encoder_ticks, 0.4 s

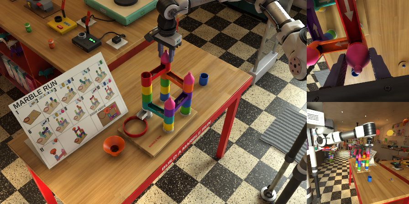R joints 47 103 -89 101 -77 88 -23, 746 39 278, 0 0 -100, 97 -23 0, 40. Torso joints 678. Base. Camera 317 968 1145, 31 -59 -74, -89 -46 0
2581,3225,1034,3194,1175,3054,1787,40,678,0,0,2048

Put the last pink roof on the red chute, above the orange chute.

2581,3224,1033,3196,1173,3051,1788,68,678,0,0,2048
